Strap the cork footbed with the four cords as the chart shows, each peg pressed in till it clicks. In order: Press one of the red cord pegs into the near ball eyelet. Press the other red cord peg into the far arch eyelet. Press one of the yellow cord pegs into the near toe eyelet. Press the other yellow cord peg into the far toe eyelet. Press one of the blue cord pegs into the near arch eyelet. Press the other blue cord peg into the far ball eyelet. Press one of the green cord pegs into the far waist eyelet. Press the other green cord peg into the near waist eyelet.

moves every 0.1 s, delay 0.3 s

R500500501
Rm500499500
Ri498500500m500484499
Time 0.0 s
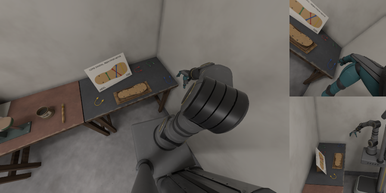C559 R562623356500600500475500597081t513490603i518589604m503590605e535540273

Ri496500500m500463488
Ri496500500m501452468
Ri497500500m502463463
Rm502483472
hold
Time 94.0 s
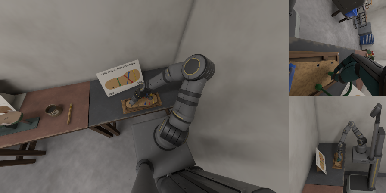C559 R479667340482588544430520431000t513532605i514549605m506537562e550560318

Rt501509497m500500497
hold
Rm500500497
Ri501493497m500500497
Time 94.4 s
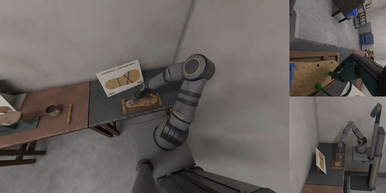C559 R479667340482588544430520431000t513534605i513547606m506537562e550560318

hold
Rm500500497
hold
hold
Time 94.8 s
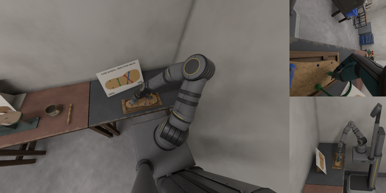C559 R479667340482588544430520431000t513535605i513547606m506537558e551560318

R505496498498500502500
R511493496497499504500
R519493493494500507500m500500501
R524495492492500510500
R524497492491500510500
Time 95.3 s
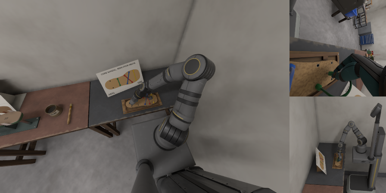C559 R479667340481588544430519431000t513535605i513547605m506537556e551560317

R521498493493500509500
R512499496496500506500
R506500499498500503500
hold
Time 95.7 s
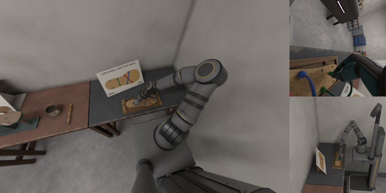C559 R486665337472589536429506430000t513535605i513547605m506537557e564564314

hold
hold
R500500500
R500502500
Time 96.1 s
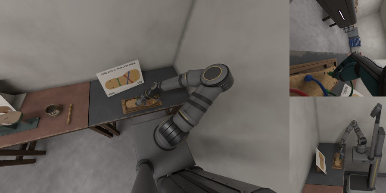C559 R489665336468589533429500430000t513535605i514547605m506537557e569567313

R501504500
R501505500
R501504500
R500504500
R501504501
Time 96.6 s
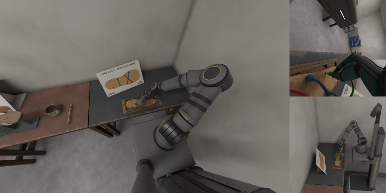C559 R489666336468589533429500430000t513535605i514547605m506537557e569567313

R501504501
R502504501
R502505501
R502506501m500500501
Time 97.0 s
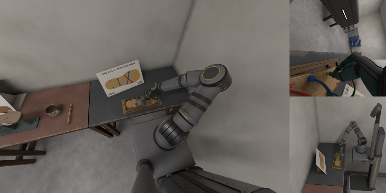C559 R489667336468589533429500430000t513536605i514547605m506537557e570568314

R501507501i501493498
R501508501
R501509502
R501509502t503507498
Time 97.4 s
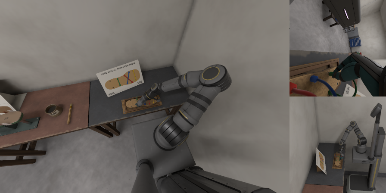C559 R490668336467589533429500430000t511536604i514547605m506537557e570569315

R500509503
hold
hold
hold
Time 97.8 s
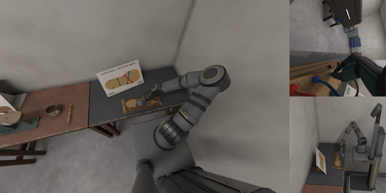C559 R490669336467589533429499430000t508537604i513547606m506537558e570570315

R499502502
R500499500t507501500i501495498m500500501
R500497500t506492501i500502499m500499503
R500496500t506487501i500507500m500500505
R501489499499500499500t504487500i499509500m500499503
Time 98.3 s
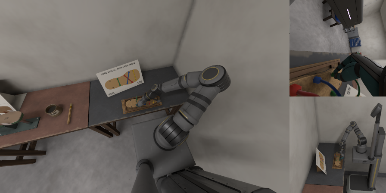C559 R490669336467589533429500430000t506538603i513548606m506537558e570570315

R502481497t501491500m500500502
R502474495499500498500t500496500i499503500e493475481
R503473494499500498500e493475478
R502480495e494482484
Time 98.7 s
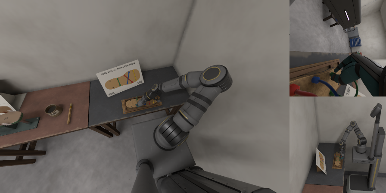C559 R491668335468589532429500430005t513527604i513553605m506536562e571569313

Re498492492
hold
hold
hold
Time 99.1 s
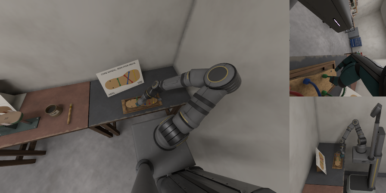C559 R492659333470590532429501430010t513523604i513556605m506536562e569561307

R498508503
R496515506
R494520507499499501500
R494519507
R495516505
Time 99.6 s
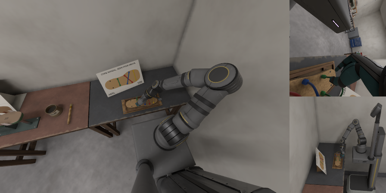C559 R492659333470590531429501430010t513523604i513556605m506536562e568561307

R497512504
R498507502
hold
hold
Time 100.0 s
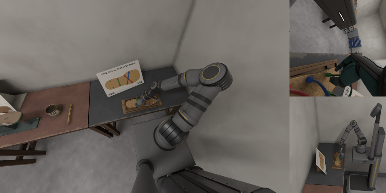C559 R490666335469590530429499429010t513523604i513556605m506536562e568567314

hold
Rt500505500i501495500
hold
Ri500495500
Rt500504500i500495500
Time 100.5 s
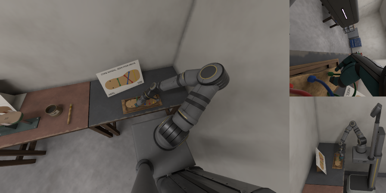C559 R489668336469590530429499429010t513523604i513556605m506536562e568568315

Rt500504500i500495500
Rt500504500i501495500
Rt500504500i501494500
Rt500504500i501495499
